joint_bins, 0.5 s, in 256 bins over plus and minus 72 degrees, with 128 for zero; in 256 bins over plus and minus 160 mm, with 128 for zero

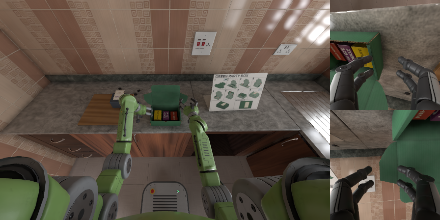R joints -4 -30 52 79 11 -30 -84, 637 -153 1048, 96 9 -26, -8 100 2, 56, tips 18 -36 146, 18 36 147, -18 36 146, -18 -35 146. L joints 1 -6 52 65 49 -110 -54, 588 145 965, 34 -23 -91, 7 97 -22, 56, tips 18 36 147, 18 -36 147, -18 -35 146, -18 36 147. Torso joints 793. Base. Head 0 52. Camera 104 1 1633, 62 0 -79, 0 -100 0

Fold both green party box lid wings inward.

147 157 112 116 215 98 65 113 128 128 128 128 128 128 128 128 128 128 128 128 128 128 128 128 128 128 128 115 128 128 128 128 128 128 128 128 128 128 128 128 128 128 128 128 128 128
